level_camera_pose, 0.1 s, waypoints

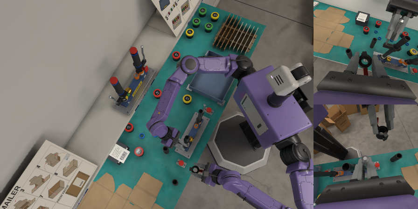R 0 1314 242, 58 74 -33, -49 0 -87, 13. L 60 1317 127, -71 64 30, 39 0 92, 38. Base. Camera 1556, -9 94 34, 99 10 0
R500828310558574467451500413013 L515829282429564530539500592038 B500500500

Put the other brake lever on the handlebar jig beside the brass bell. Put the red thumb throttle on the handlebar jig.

R500843310559574467450500413000 L515829282429565529538500592028
